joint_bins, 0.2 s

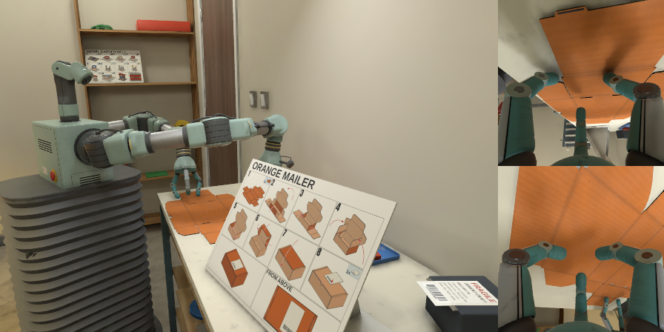R joints 103 48 -110 54 -111 117 -9, 548 -462 60, -16 8 -98, -89 43 17, 47, tips 0 -32 133, 27 16 133, -27 16 133. L joints 96 -3 -99 92 -91 68 68, 371 -196 26, -20 -37 -91, 98 -8 -19, 75, tips 0 46 147, 40 -23 147, -39 -23 147. Torso joints 251. Base. Camera -408 -1337 451, 68 69 -23, 71 -71 -2

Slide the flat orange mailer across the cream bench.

128 136 123 113 127 130 113 83 128 128 128 128 128 128 128 128 128 130 128 129 128 129 130 128 138 128 128 128 128 128 128 128 128 128 128 128 128 128
